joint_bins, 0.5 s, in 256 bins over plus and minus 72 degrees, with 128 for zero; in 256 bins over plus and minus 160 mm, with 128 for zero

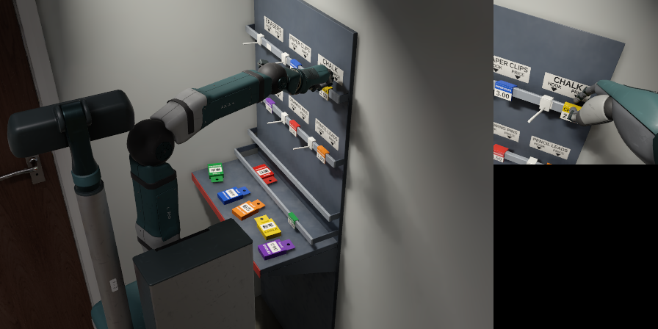R joints 78 -7 100 22 30, 208 -534 528, 40 -43 -81, -21 -90 38, 0, tips 21 56 116, 21 92 125, 6 43 74. Torso joints 603. Base. Camera -955 350 1287, 72 -40 -57, -51 -86 -3

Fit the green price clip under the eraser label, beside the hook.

127 117 154 118 125 0 128 131 126 128 128 128 128 128 128 128 128 128 128
